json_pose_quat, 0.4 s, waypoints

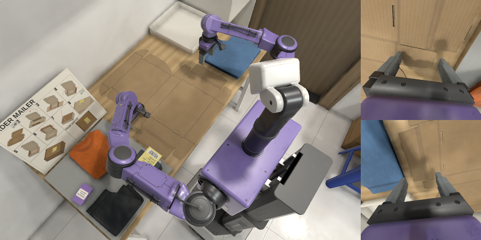R 506 -400 917, -1 4 -100, -3 100 4, 74. L 591 64 788, 1 -7 -100, -7 100 -7, 94. Base. Camera 50 340 1867, 30 -34 -89, -77 -64 -1
{"right": {"position": [0.506, -0.400, 0.917], "rotation": [0.006, 0.018, -1.000, -0.021], "gripper": 0.074}, "left": {"position": [0.591, 0.064, 0.788], "rotation": [0.003, -0.035, 0.999, -0.035], "gripper": 0.094}, "base": [0.000, 0.000, 0.000]}

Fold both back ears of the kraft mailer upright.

{"right": {"position": [0.594, -0.376, 0.844], "rotation": [-0.001, 0.028, -0.999, -0.031], "gripper": 0.070}, "left": {"position": [0.590, 0.064, 0.788]}}
